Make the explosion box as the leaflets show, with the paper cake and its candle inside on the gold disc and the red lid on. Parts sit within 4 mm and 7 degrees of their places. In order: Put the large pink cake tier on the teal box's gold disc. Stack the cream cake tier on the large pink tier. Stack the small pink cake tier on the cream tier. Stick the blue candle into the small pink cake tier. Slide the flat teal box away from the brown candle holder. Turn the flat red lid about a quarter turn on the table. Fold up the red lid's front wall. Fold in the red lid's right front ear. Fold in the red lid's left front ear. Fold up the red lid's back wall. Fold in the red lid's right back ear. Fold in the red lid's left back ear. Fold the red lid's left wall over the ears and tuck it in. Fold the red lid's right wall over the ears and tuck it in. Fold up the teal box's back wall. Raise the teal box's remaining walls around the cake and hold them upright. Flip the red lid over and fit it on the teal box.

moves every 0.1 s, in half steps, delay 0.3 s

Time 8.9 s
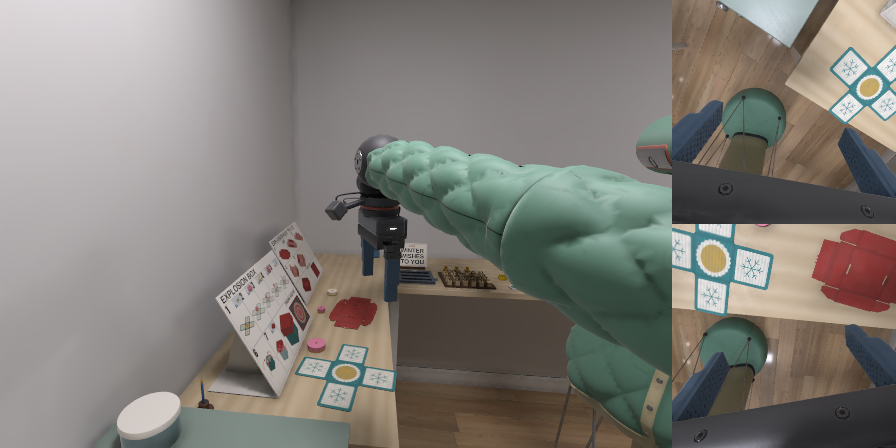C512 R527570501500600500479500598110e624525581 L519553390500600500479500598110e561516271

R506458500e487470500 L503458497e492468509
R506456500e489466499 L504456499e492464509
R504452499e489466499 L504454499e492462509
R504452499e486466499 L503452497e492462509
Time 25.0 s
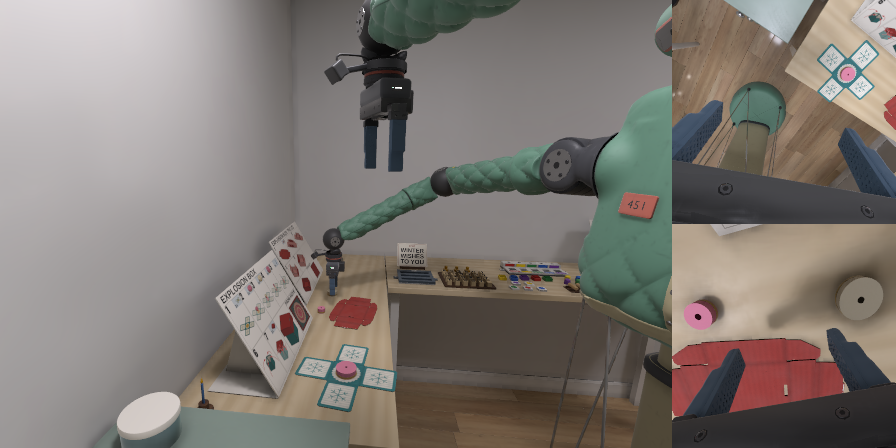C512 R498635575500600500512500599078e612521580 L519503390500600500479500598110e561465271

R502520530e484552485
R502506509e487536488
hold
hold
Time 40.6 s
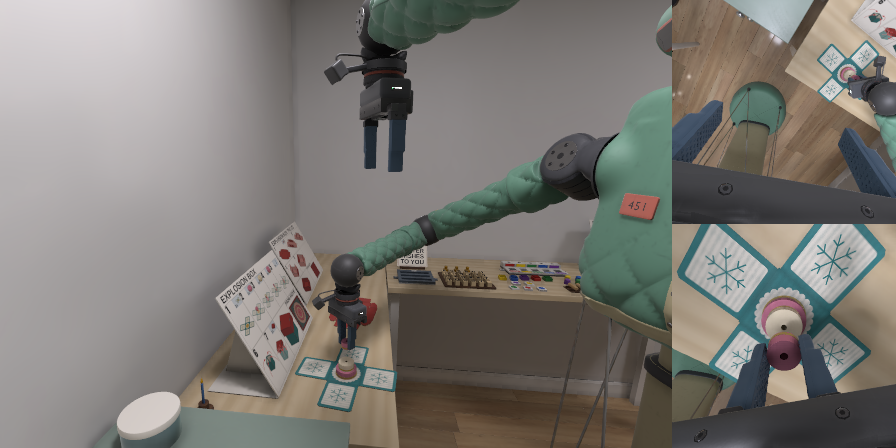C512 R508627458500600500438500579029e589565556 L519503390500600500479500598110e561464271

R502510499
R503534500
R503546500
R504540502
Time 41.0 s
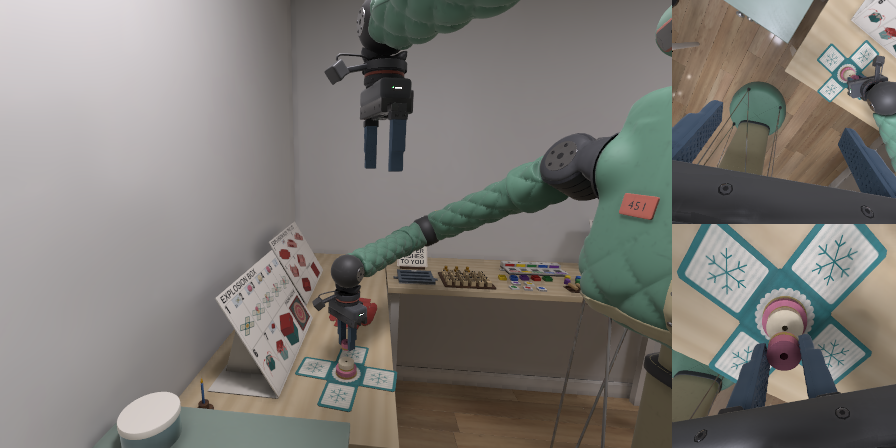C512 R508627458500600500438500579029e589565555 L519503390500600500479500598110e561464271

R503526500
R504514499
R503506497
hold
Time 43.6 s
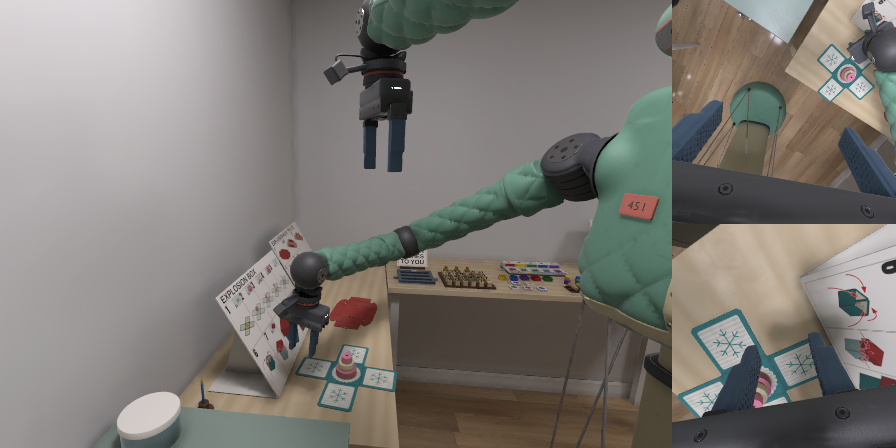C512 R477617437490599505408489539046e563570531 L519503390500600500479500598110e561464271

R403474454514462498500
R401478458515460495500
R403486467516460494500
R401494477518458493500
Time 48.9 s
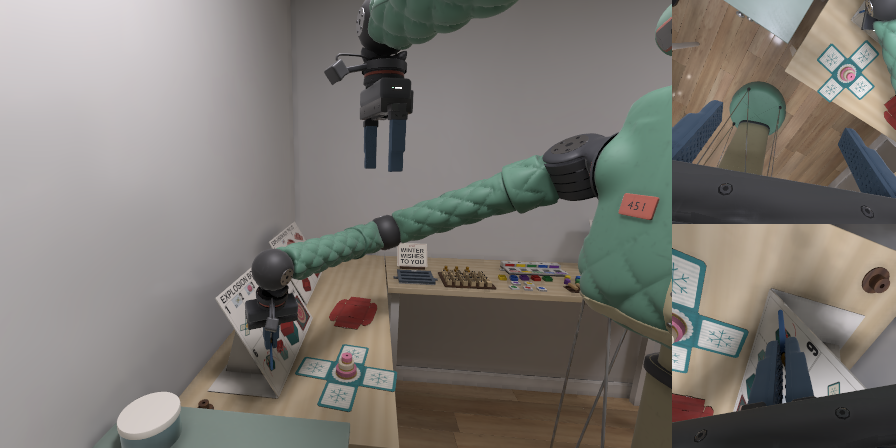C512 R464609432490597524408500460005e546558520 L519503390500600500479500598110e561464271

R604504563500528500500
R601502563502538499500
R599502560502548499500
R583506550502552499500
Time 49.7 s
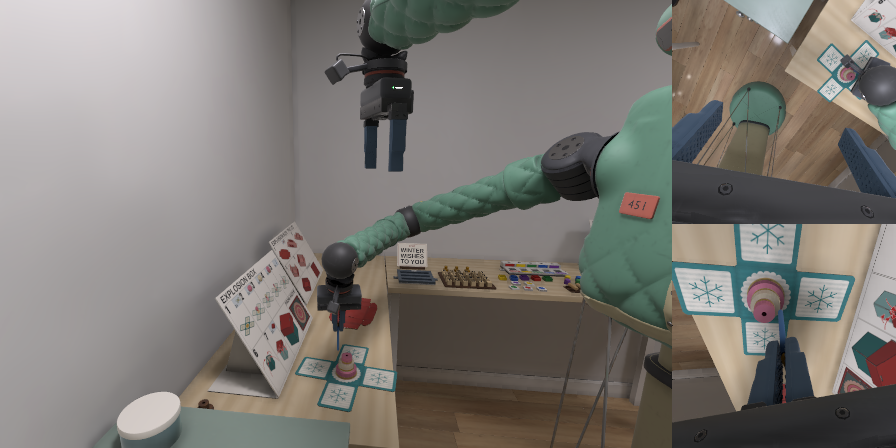C512 R504612456500597526400500498005e571555549 L519502390500600500479500598110e561464271

hold
hold
R503500500
R503504500
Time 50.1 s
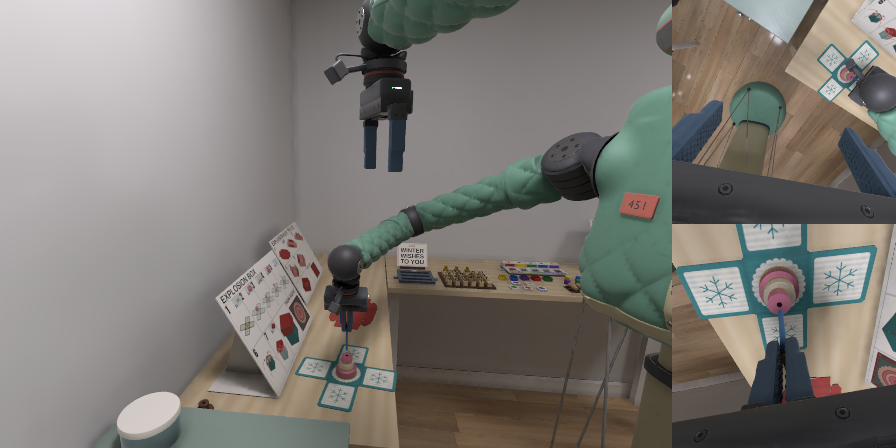C512 R508614459503597526401500512005e574555551 L519503390500600500479500598110e561464271

R504508499
R504508499
R502510499
R502508499
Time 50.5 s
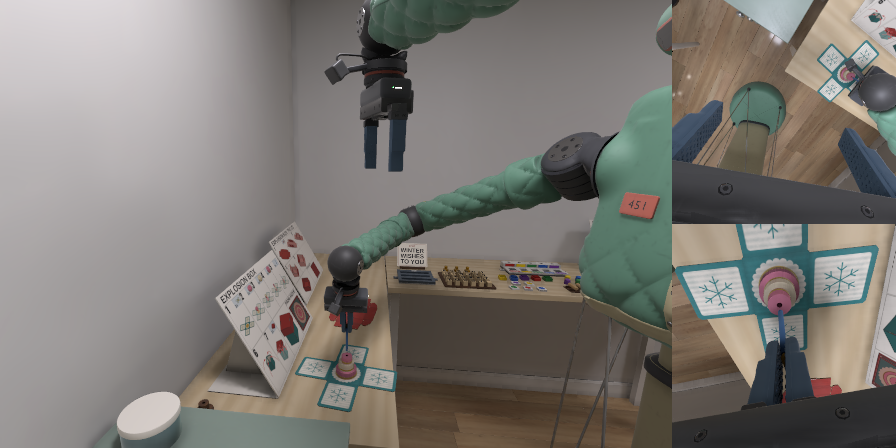C512 R508615459503597526401500512005e574555551 L519503390500600500479500598110e561464271

R503506497
R504504499
R503504500
R502504499
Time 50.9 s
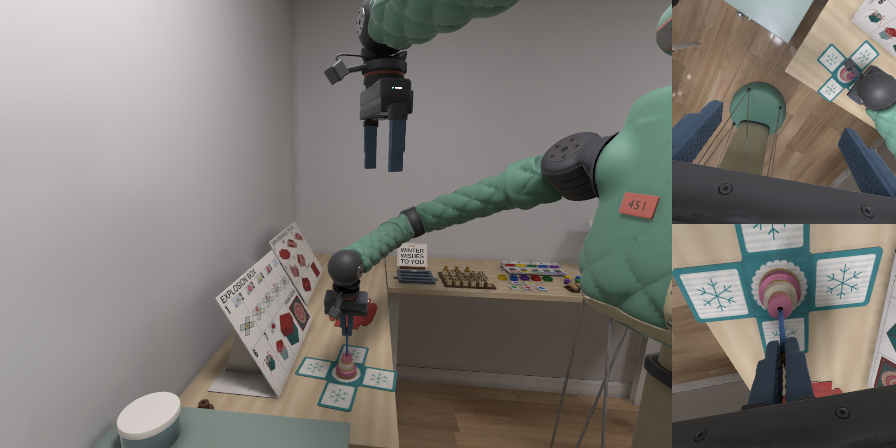C512 R508618459504597526401500512005e575556551 L519503390500600500479500598110e561464271

R502504499
R503504497
R503504497
R503506497
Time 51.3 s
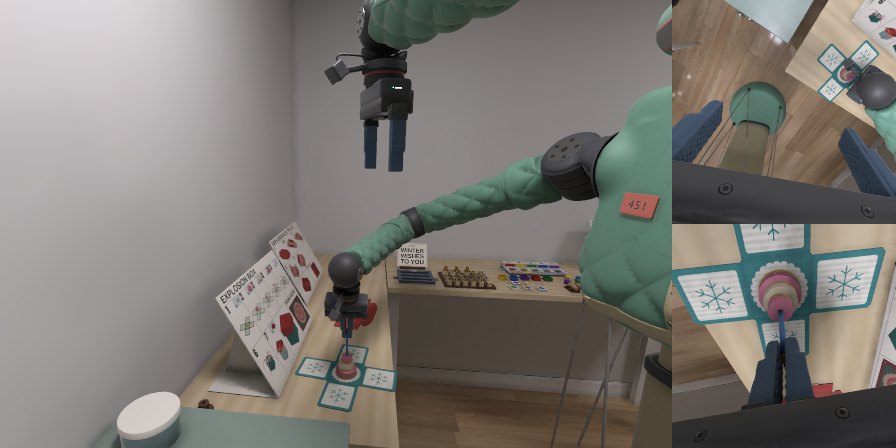C512 R508619459503597526401500512005e575557551 L519503390500600500479500598110e561464271

R502508499
R503508500
R503508500
R503508497
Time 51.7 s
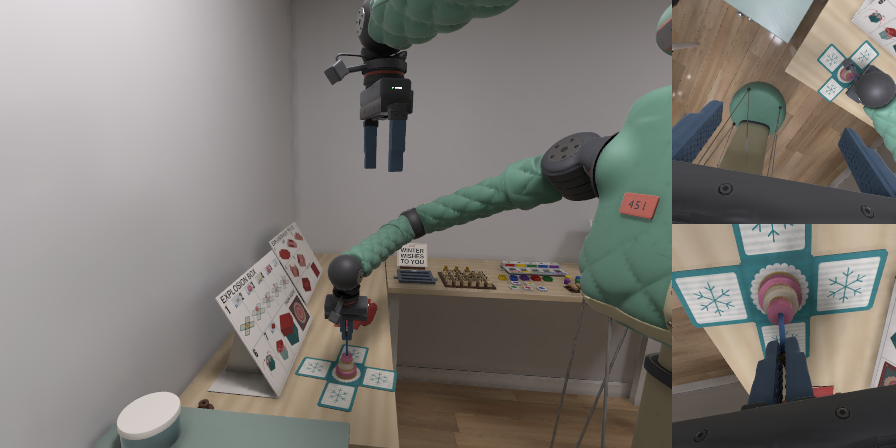C512 R508621459503597526401500512005e575557550 L519503390500600500479500598110e561464271

R503510497
R502510499
R502496499
hold
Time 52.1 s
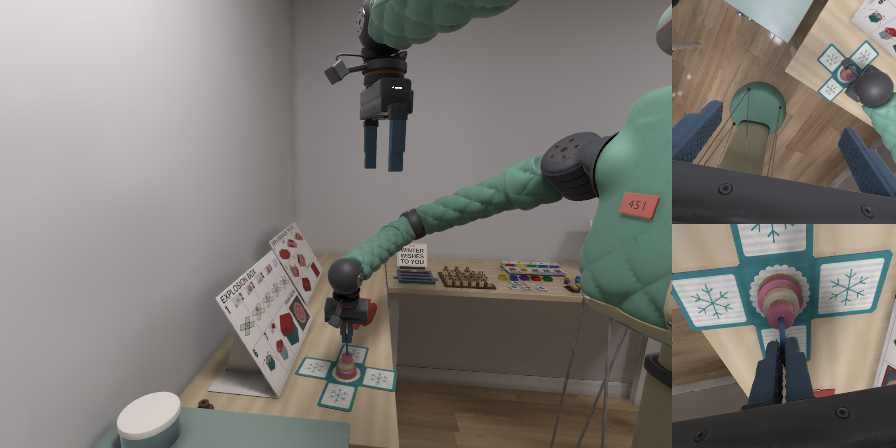C512 R508623459503596526401500512005e575558550 L519503390500600500479500598110e561464271

R502496499
hold
hold
hold
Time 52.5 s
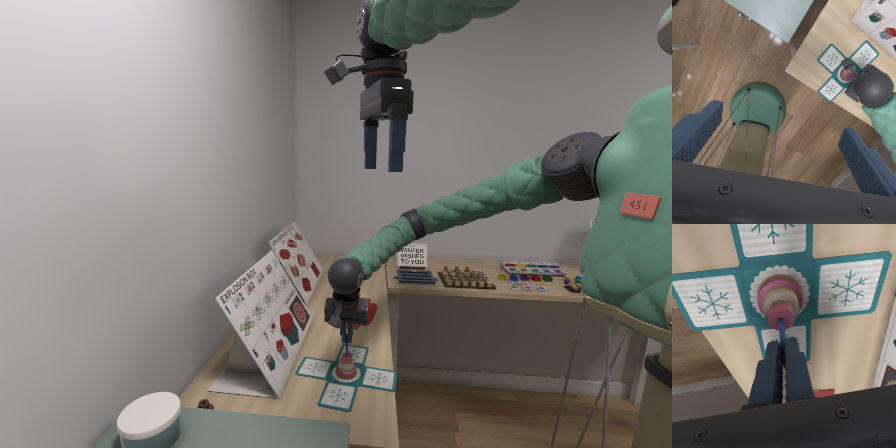C512 R508623459503597526401500512005e575558550 L519503390500600500479500598110e560464271

hold
R502494499
R502492499
R502496499
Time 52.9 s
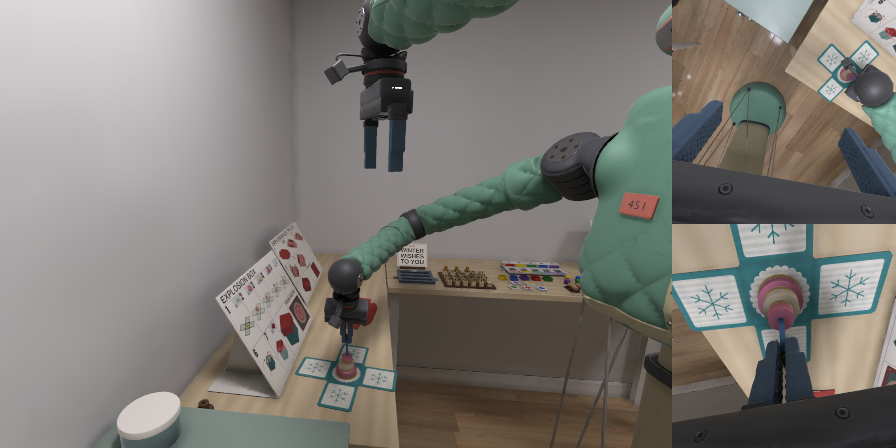C512 R508623459503597526401500512005e575558550 L519503390500600500479500598110e561464271

R500504497
R500508497
R502508499
R503508500
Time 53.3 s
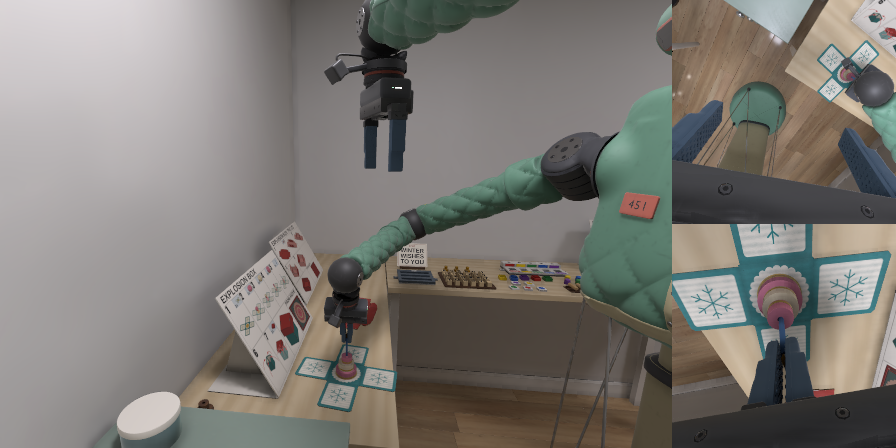C512 R508623459503597526401500512005e575558550 L519503390500600500479500598110e561464271

R503508500
R503508500
R503508500
R503510497
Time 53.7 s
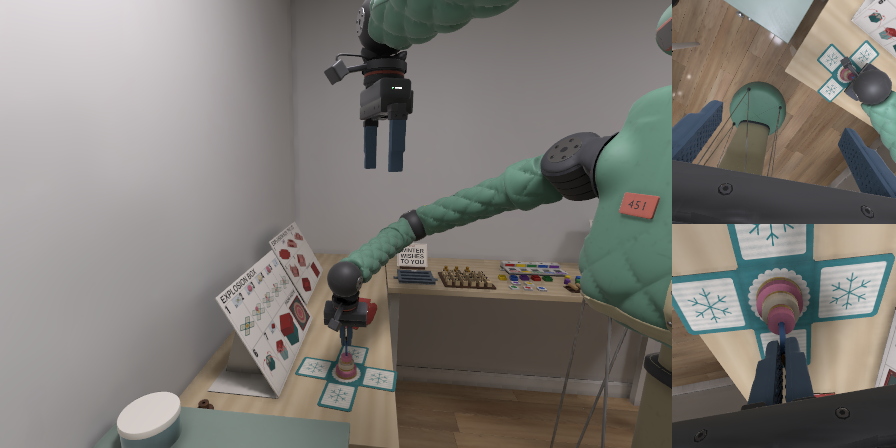C512 R508625459503597526401500512005e575559550 L519503390500600500479500598110e561464271

R503510497
R503508497
R502512499
R503496500
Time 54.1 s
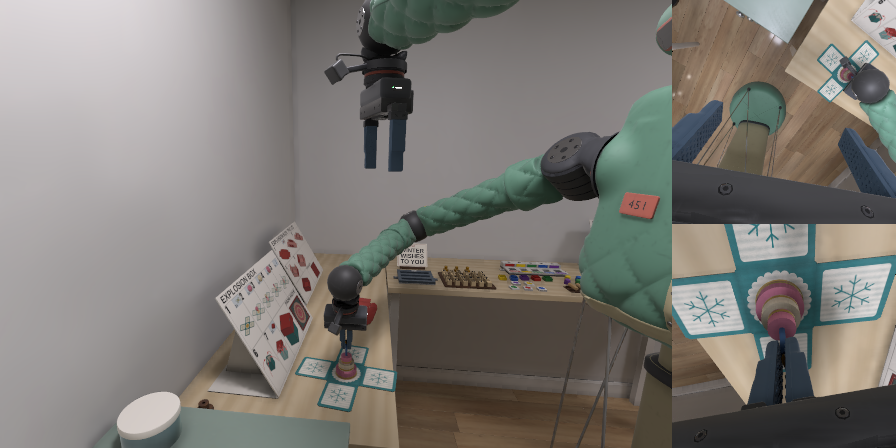C512 R508628459503597526401500512005e576560549 L519503390500600500479500598110e561464271

R504496502500500500505
hold
hold
hold
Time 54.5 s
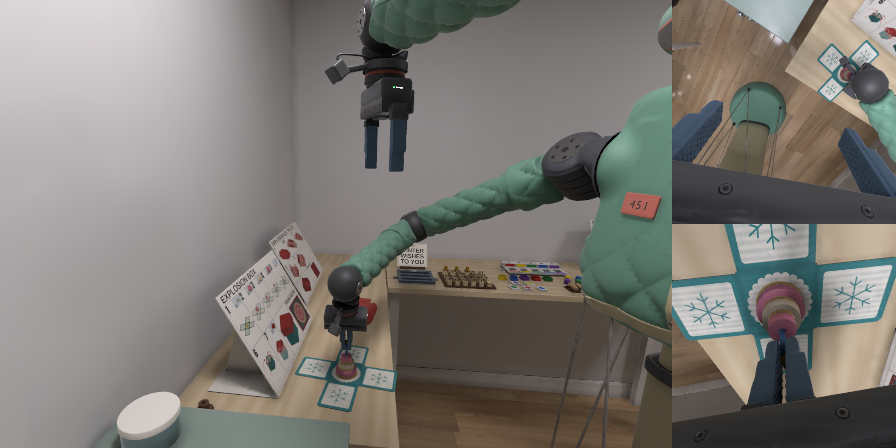C512 R508628459503597526401500512005e575560549 L519503389500600500479500598110e560464271

hold
hold
R503494500
R503492500
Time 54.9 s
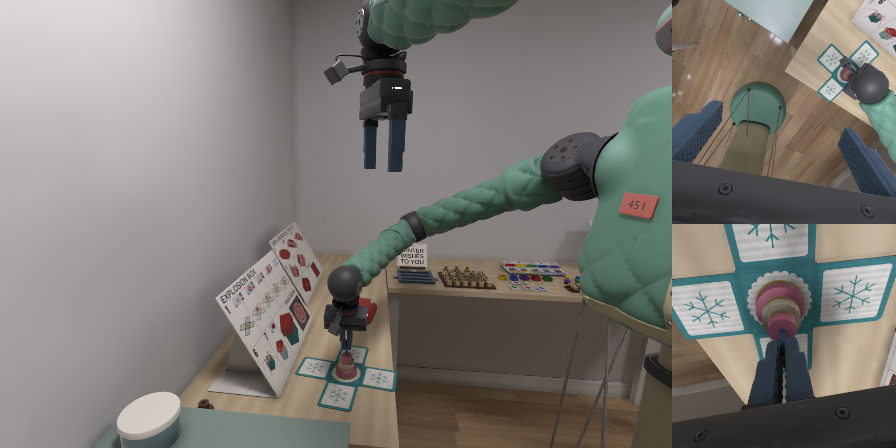C512 R508628459503597526401500512005e576560549 L519503390500600500479500598110e561464271

R502498499
R503504497
R503508497
R502510496
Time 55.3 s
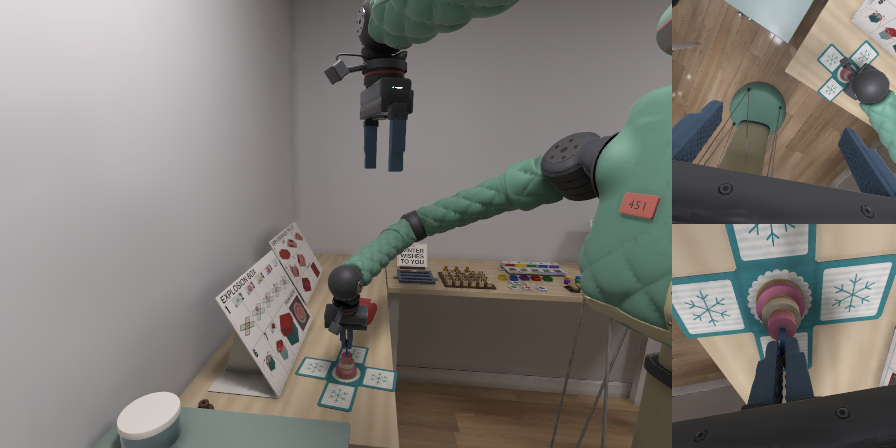C512 R508627459503597526401500512005e576560550 L519503390500600500479500598110e561464271

R502514496
R503496500
hold
hold
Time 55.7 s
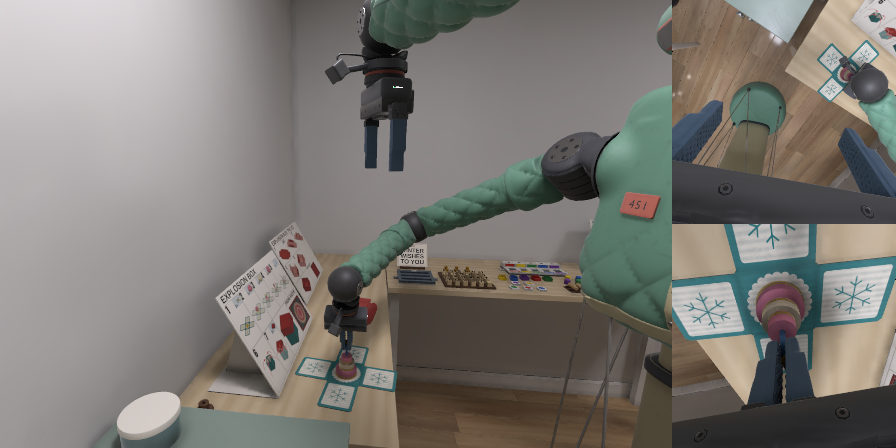C512 R508628459503596526401500512005e576560549 L519502390500600500479500598110e561464271

hold
hold
hold
R504494499
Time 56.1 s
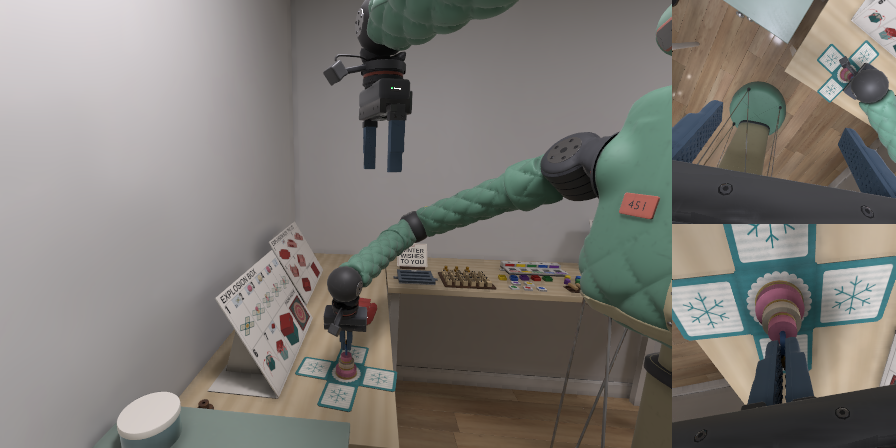C512 R508628459504597526401500512005e576560549 L519503390500600500479500598110e560464272

R503494500
R502496499
R503500495
R503504492
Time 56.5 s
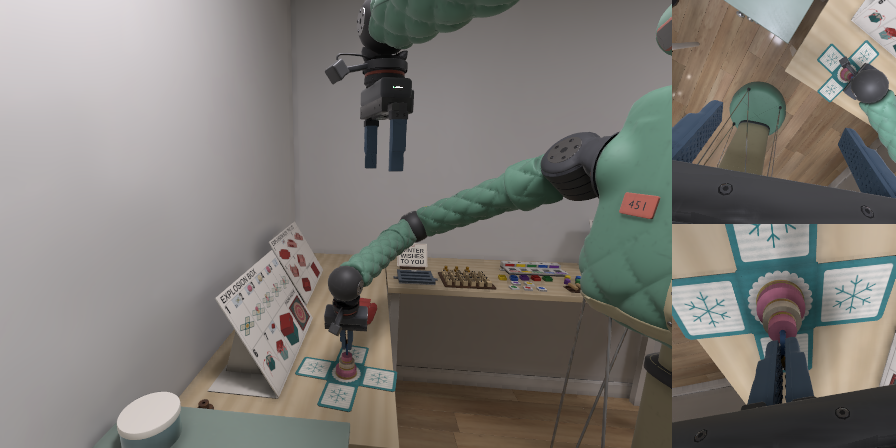C512 R508628459503597526401500512005e576560549 L519502389500600500479500598110e561464271

R503508495
R502508496
R502514496
R503496500
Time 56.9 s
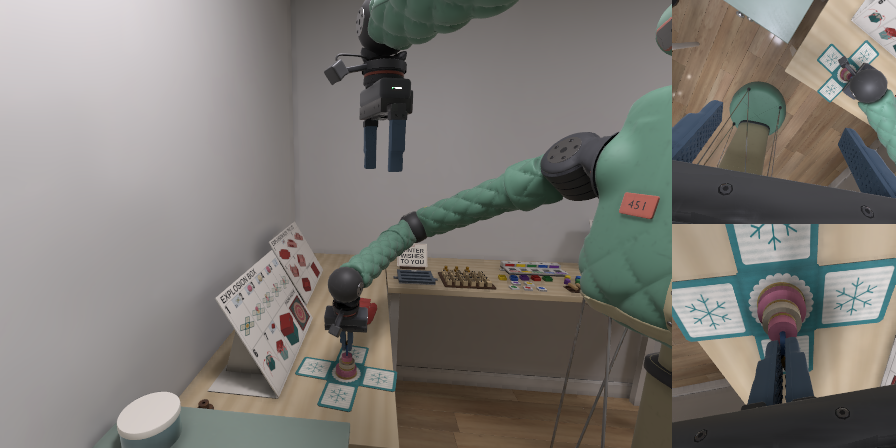C512 R508629458503596526401500512005e576561549 L519503390500600500479500598110e560464271

hold
hold
hold
hold
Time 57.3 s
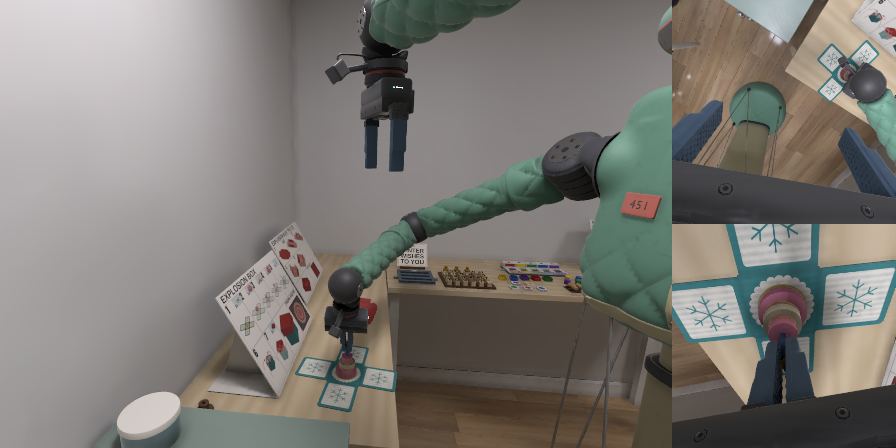C512 R508628458503596526401500512005e575561549 L519503389500600500479500598110e560464271

hold
hold
hold
hold
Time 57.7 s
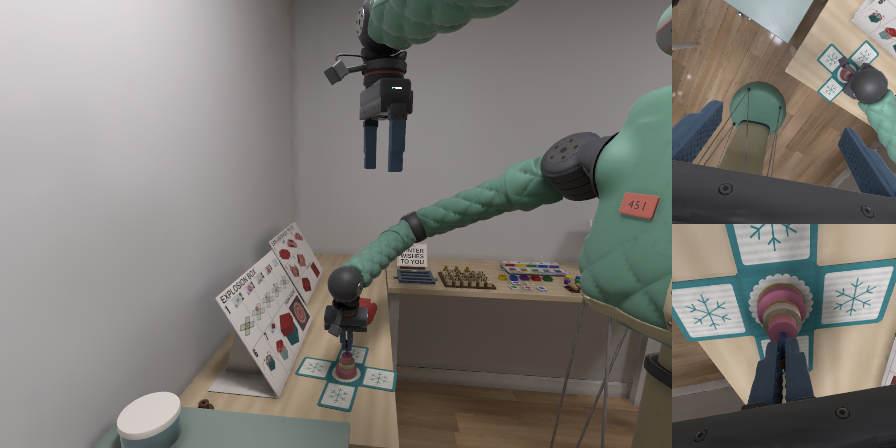C512 R508628458503597526401500512005e576561549 L519503390500600500479500598110e560464271

hold
R504494499
R503496497
R500502497
R500506497
R502510496
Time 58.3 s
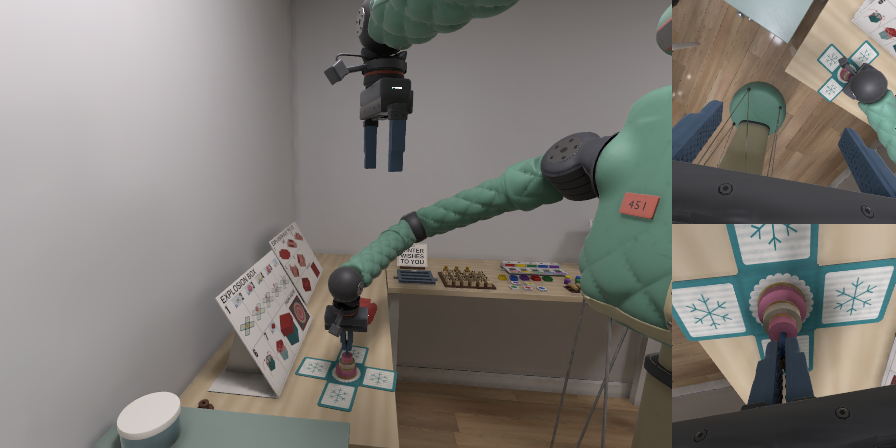C512 R508628458503597526401500512005e576561549 L519503390500600500479500598110e560464271

R502514496
R500516497
R503496500
hold
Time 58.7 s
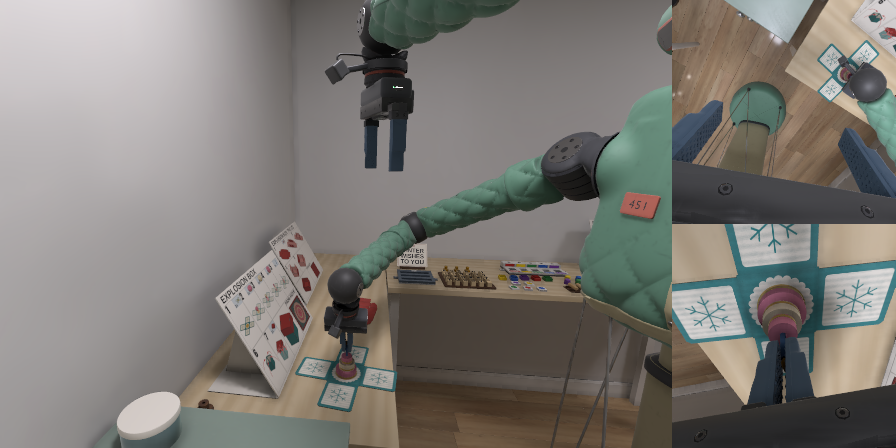C512 R508629458503596526401500512005e575561549 L519502390500600500479500598110e561464271

hold
hold
hold
hold
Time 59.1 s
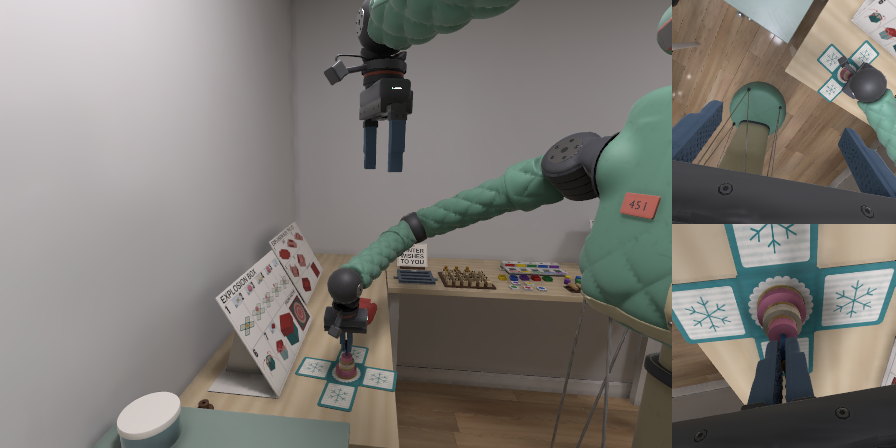C512 R508629458503597526401500512005e575561549 L519503390500600500479500598110e560464272

hold
hold
hold
hold
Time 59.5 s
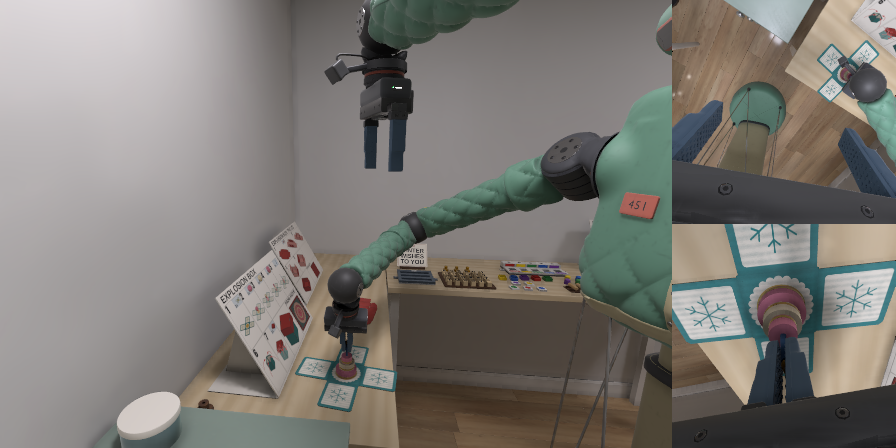C512 R508629458503597526401500512005e576561549 L519502390500600500479500598110e561464271

hold
hold
hold
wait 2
R503496500
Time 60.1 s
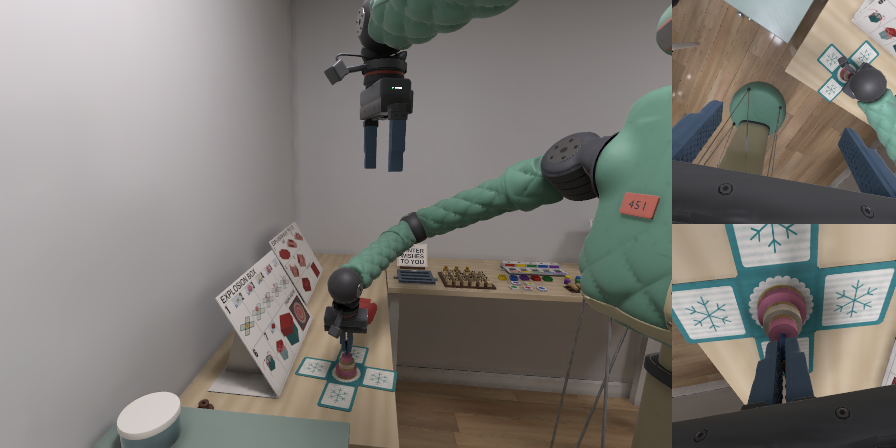C512 R508629458503597526401500512005e575561549 L519503390500600500479500598110e560464271

R503494500
R503492500496500501500
R501492502489500502500
R501494502486500502500
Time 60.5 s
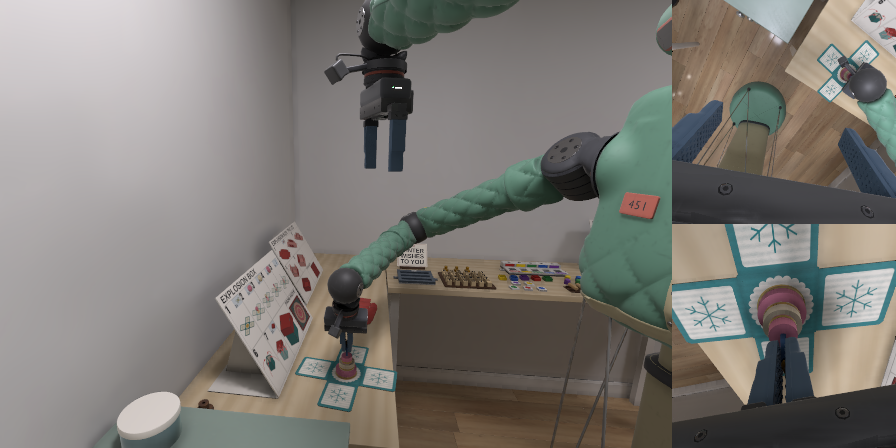C512 R508629458503597526401500512005e576561549 L519503390500600500479500598110e561464271

R501496502486500502500
R502498499
R502500499496500501500
R503502497
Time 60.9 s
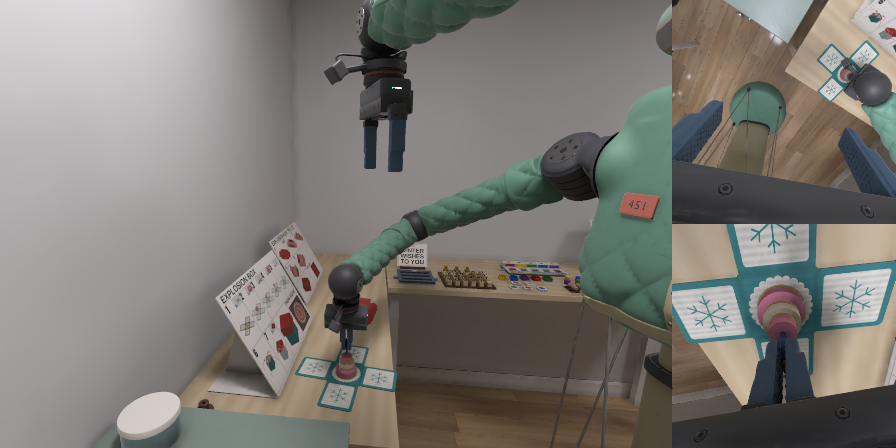C512 R508628459503598520401500512005e578559551 L519503390500600500479500598110e561464271

R503502500
R503500500
R503500500
R503500497
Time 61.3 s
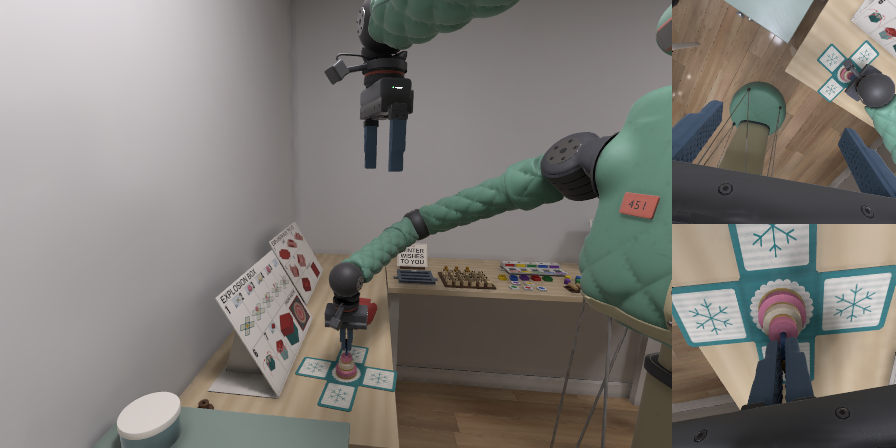C512 R508629459502599516401500512005e579559553 L519503390500600500479500598110e561464271

R503502497
R502504499
R502506499
R502506499
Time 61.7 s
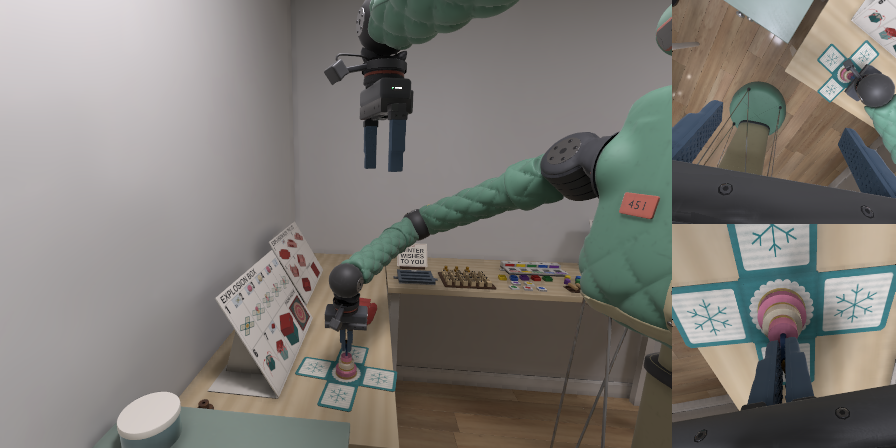C512 R508630459502599516401500512005e579559553 L519503390500600500479500598110e561464271

R504508499
R504508499
R503508497
R502504499
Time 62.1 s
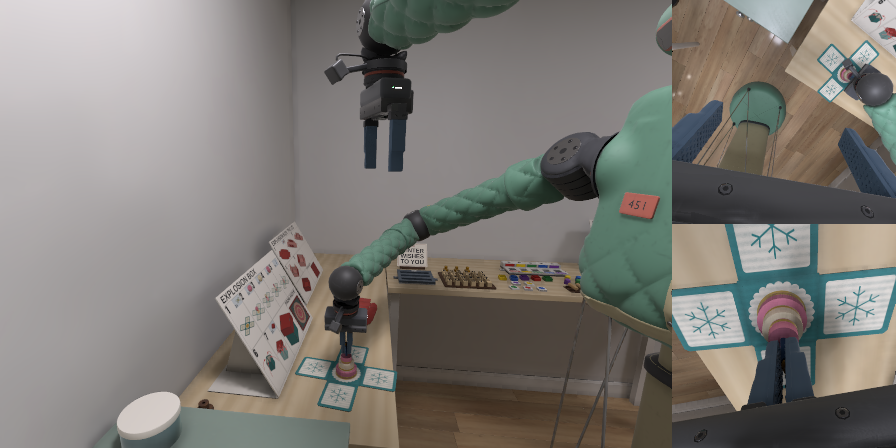C512 R508631459502599516401500512005e579560552 L519503390500600500479500598110e561464271

hold
hold
R502496499500500500519
hold
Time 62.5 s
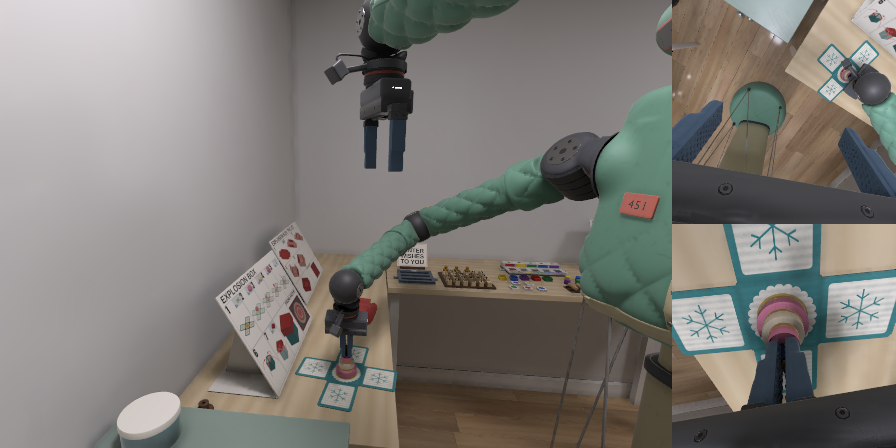C512 R508633459502599516401500512005e580561552 L519503390500600500479500598110e561464271

hold
hold
hold
R503470497
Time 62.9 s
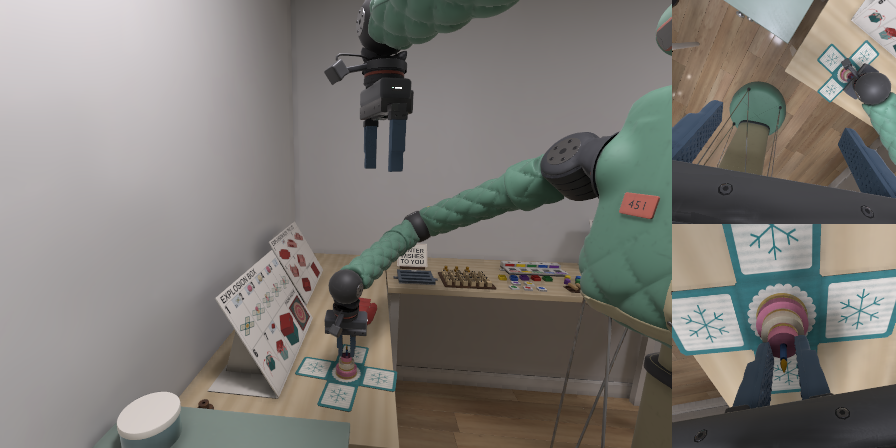C512 R508634459502599516401500512024e580561552 L519503390500600500479500598110e561464271

R503432497
R502432499
R503466500
hold
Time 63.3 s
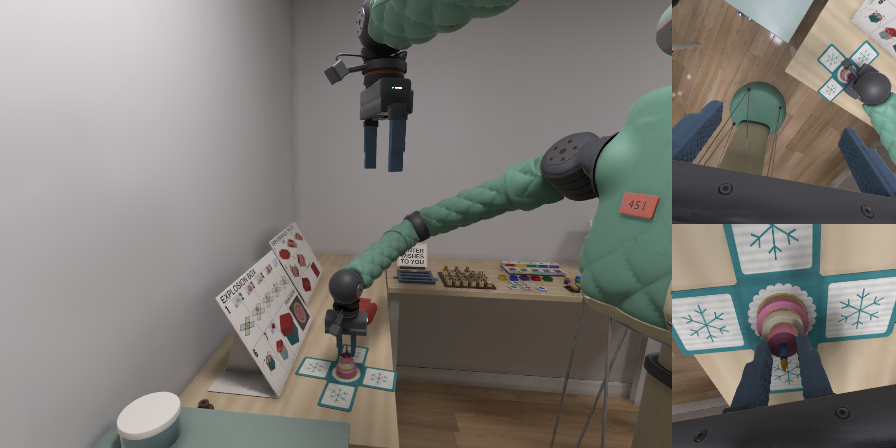C512 R508632459502599516401500512024e580560552 L519503390500600500479500598110e561464271

hold
hold
R503496497
hold
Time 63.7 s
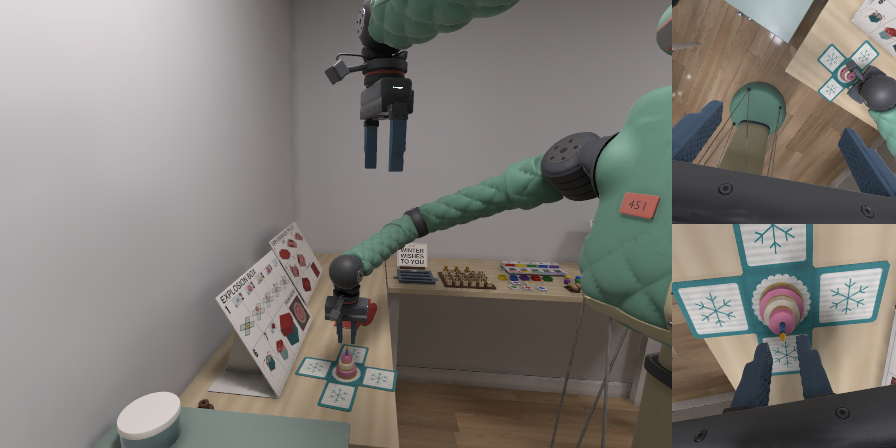C512 R508624459502599516401500512024e579557553 L519502390500600500479500598110e561464271

R505496496
hold
R503496497
hold
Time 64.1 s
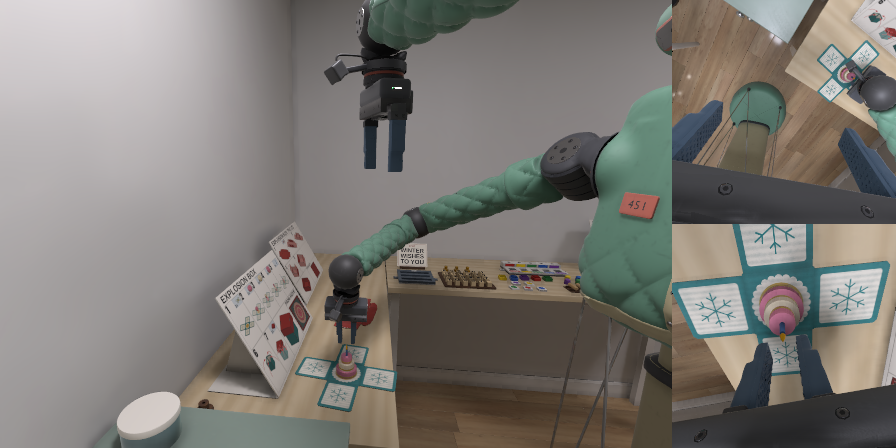C512 R508624459502599516401500512024e579557553 L519503390500600500479500598110e561464271

hold
B500499499
B498495497
B496489493
B493482488
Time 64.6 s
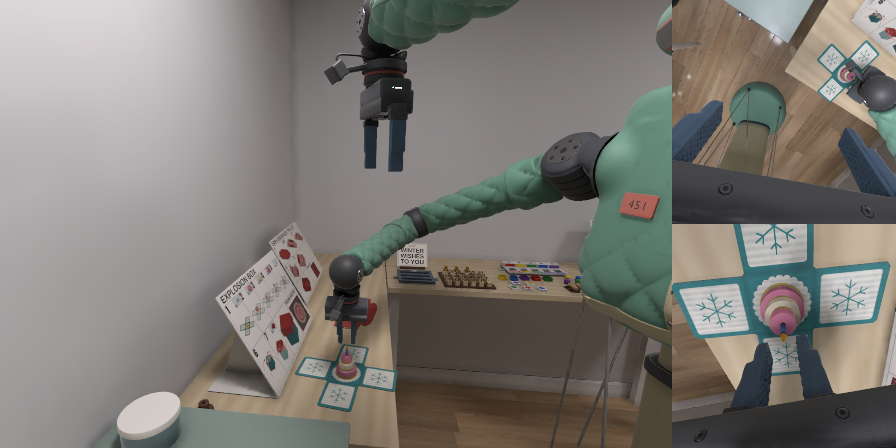C512 R508623459502599516401500512024e579557553 L519503390500600500479500598110e561464271

B491475482
B488468477
B486462474
B484458471
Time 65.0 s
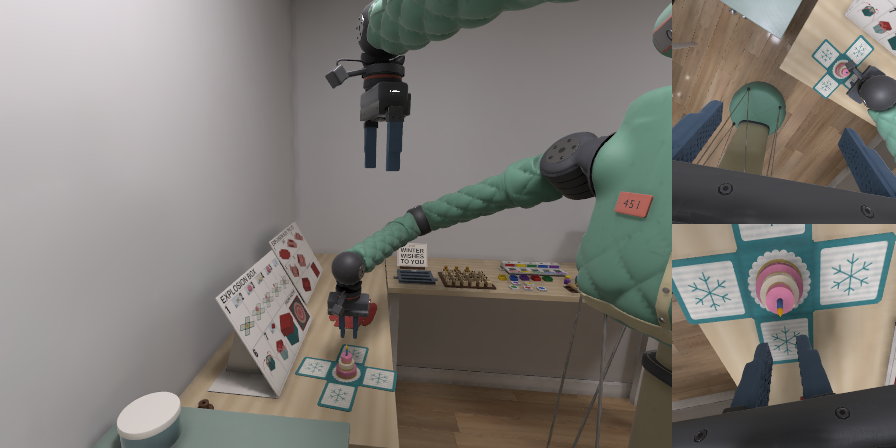C512 R510623468503599516401500514024e583557560 L519503398500600500481500598110e558464279

B482455468
B481452466
B481451466
B480449464
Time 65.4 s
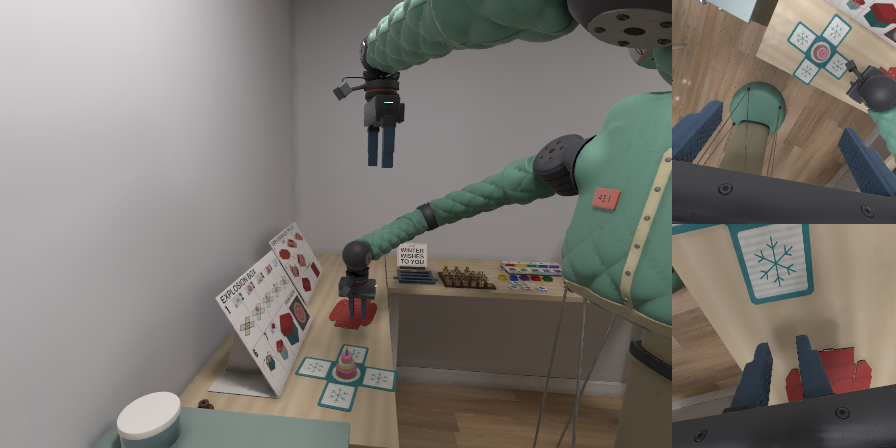C512 R520624499504599515402500522024e598557582 L523503429500600500489500599110e553464303

B481451466
B481452466
B482456469
B484460472
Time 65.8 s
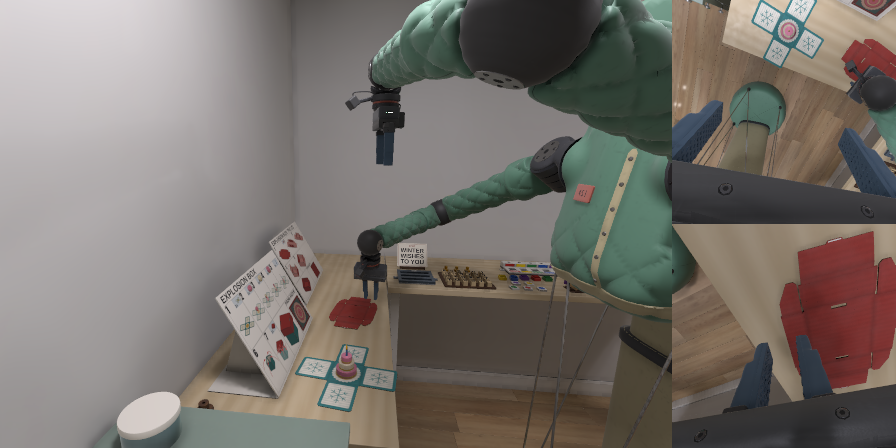C512 R534623534505599515405500531024e620557610 L531503465500600500499500600110e549464336

B487465476
B490471480
B492479485
B494486489
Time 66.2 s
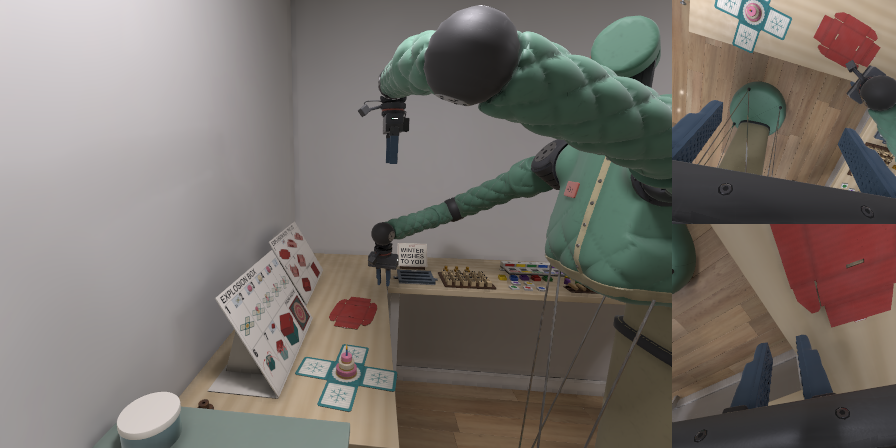C512 R550623565507599514408500539024e642557633 L541502496500600500507500600110e548464367

B497493494
hold
hold
hold
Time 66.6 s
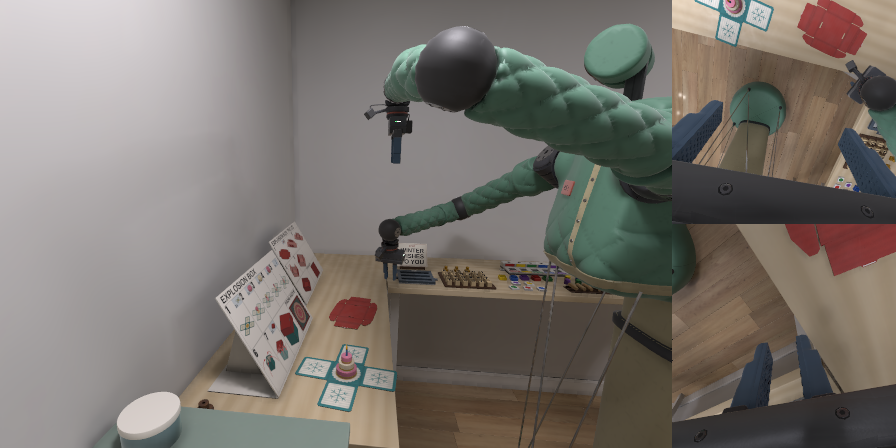C512 R558624578507599514410500543024e654558645 L546503510500600500511500599110e548465382

hold
hold
R494480481500500500540 L506496500
R484466456500500500540
